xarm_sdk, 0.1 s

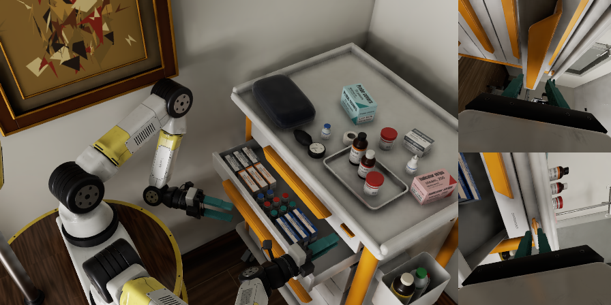R 651 -318 998, 100 3 -2, 2 1 100, 16. L 498 7 863, 67 -74 -3, 0 -4 100, 56. Camera 37 -841 2157, 33 61 -72, 87 -50 -2
right.set_servo_cartesian([651.4, -317.9, 998.5, 91.3, 0.7, 91.5])
right.set_gripper_position(123)
left.set_servo_cartesian([498.0, 6.6, 863.1, 91.6, -1.6, 42.4])
left.set_gripper_position(431)

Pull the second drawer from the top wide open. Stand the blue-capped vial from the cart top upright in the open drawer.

right.set_servo_cartesian([642.6, -311.8, 999.2, 96.5, -1.3, 97.7])
right.set_gripper_position(386)
left.set_servo_cartesian([504.8, -3.4, 894.3, 96.0, -6.2, 35.9])
